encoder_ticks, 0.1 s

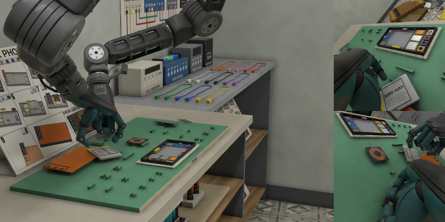R joints 24 30 -59 85 75 -73 -87, 342 -86 16, -4 -2 -100, -54 84 0, 5, tips 18 32 106, 19 61 108, 6 43 68, -10 40 60. L joints 24 43 -70 105 73 -63 -76, 264 93 45, 0 4 -100, 56 83 3, 37, tips 15 -11 114, 15 -82 115, 6 -43 74, -10 -40 66. Torso joints 533. Base. Camera -337 1139 419, 37 -90 -24, -93 -38 -1
2315,2387,1382,3010,2907,1222,1056,5,18,32,106,19,61,108,6,43,68,-10,40,60,2322,2534,1249,3245,2882,1328,1188,37,15,-11,114,15,-82,115,6,-43,74,-10,-40,66,533,0,0,2048

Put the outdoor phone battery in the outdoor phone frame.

2318,2396,1385,3034,2908,1213,1073,0,18,34,105,19,56,106,6,43,65,-10,41,59,2323,2533,1248,3244,2884,1325,1183,37,14,-11,114,15,-82,115,6,-43,74,-10,-40,66,533,0,0,2048
